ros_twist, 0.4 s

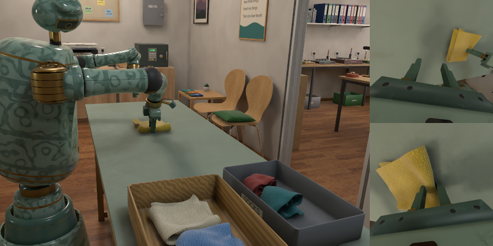R 485 155 22, 0 28 -96, -5 -96 -28, 28. L 465 438 130, 0 -41 -91, -1 -91 41, 50. Base. Camera 148 -1268 469, 32 91 -28, 95 -32 2

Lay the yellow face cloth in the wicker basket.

right_twist: {linear: {x: 0.001, y: 0.013, z: 0.003}, angular: {x: 0.18, y: -0.01, z: 0.00}}
right_gripper: {position: 0.018}
left_twist: {linear: {x: 0.000, y: 0.000, z: 0.000}, angular: {x: 0.00, y: 0.00, z: 0.00}}
left_gripper: {position: 0.050}
cmd_vel: {linear: {x: 0.000, y: 0.000}, angular: {z: 0.000}}
